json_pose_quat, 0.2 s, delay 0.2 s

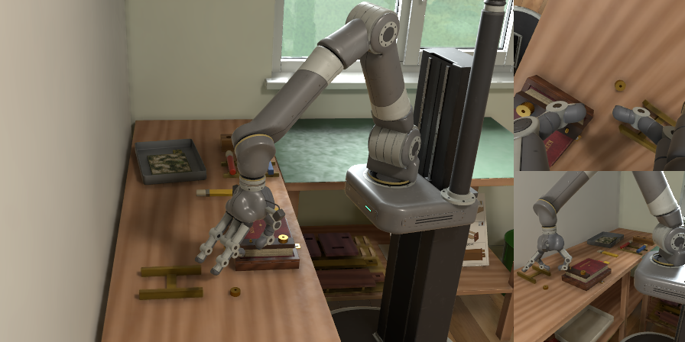R 526 186 101, 0 0 -100, 92 38 0, 36, tips 0 -31 158, 30 125 157, 0 29 160, -30 125 157. Base. Camera 918 1412 913, -28 -86 -42, -95 30 3
{"arm": {"position": [0.526, 0.186, 0.101], "rotation": [0.001, -0.555, -0.832, 0.002], "gripper": 0.036, "thumb": [0.000, -0.031, 0.158], "index": [0.030, 0.125, 0.157], "middle": [0.000, 0.029, 0.160], "ring": [-0.030, 0.125, 0.157]}, "base": [0.000, 0.000, 0.000]}

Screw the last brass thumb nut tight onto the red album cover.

{"arm": {"position": [0.552, 0.202, 0.098], "rotation": [-0.001, -0.157, -0.988, -0.001], "gripper": 0.037, "index": [0.030, 0.125, 0.156]}}
